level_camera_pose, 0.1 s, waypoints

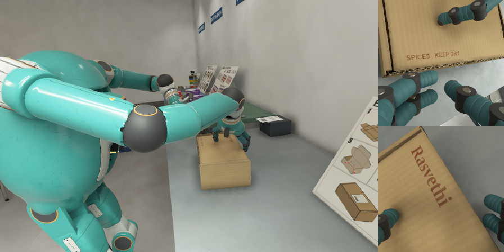R 127 308 746, 6 82 58, 88 23 -42, 92, tips 0 -55 146, 12 54 146, -12 54 147. L -24 261 821, 37 78 -51, -23 -46 -86, 6, tips 0 12 146, 12 -11 147, -12 -11 146. Base. Camera 1197, -3 29 96, 100 9 0
R532577437506582558588523458092t500500500i500500500m500500500 L494565455537578449477454414006t500500500i500500500m500500500 B500500500

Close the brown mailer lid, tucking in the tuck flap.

R531578436509583555589518458092t500499500m500500499 L494565455537578449478454414007t500501500
